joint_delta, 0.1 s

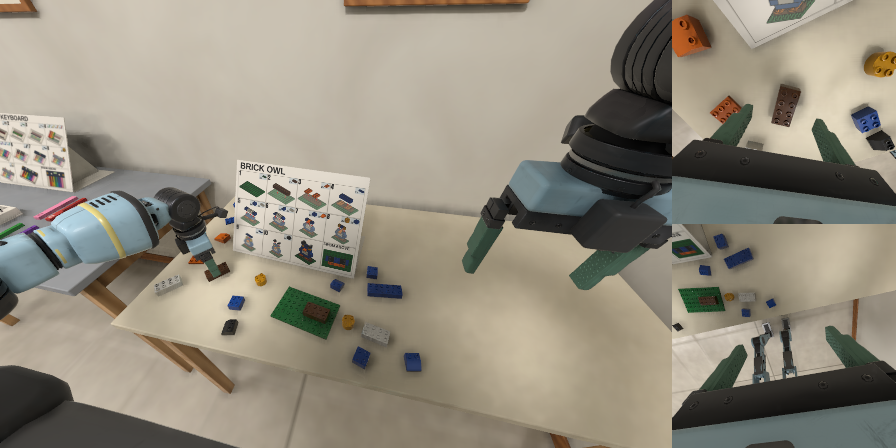R joints 122 39 -63 116 -71 115 -97, 397 -171 359, 0 0 -100, 0 -100 0, 110. L joints 95 60 -79 78 81 -80 -22, 540 459 56, 1 0 -100, -64 -77 0, 84. Torso joints 414. Base. Camera 193 16 569, 74 15 -65, 19 -98 0

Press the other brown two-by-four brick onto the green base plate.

L487490498487495515487466 B500500500
